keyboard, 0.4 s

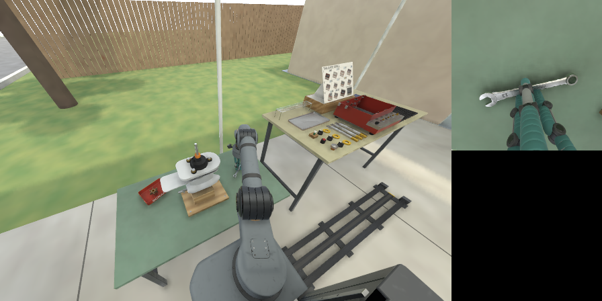R 95 837 743, 0 100 0, 7 0 -100, 21. Base. Camera 859, 0 67 74, 100 0 0

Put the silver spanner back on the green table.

> f8 x21
